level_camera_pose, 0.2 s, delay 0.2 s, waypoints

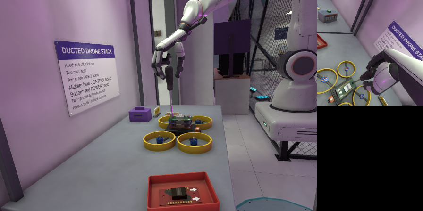R 46 73 837, -1 100 1, -98 -1 -21, 46, tips 21 33 176, 34 100 178, 9 100 178, -14 57 94, -30 55 85. Base. Camera 1215, -2 25 97, 100 8 0
R511518459499600501402499479046t500500500i500500500m500500500r500500500l500500500 B500500500

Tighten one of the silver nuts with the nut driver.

R511518459499600500409499458047t500499500l501501500
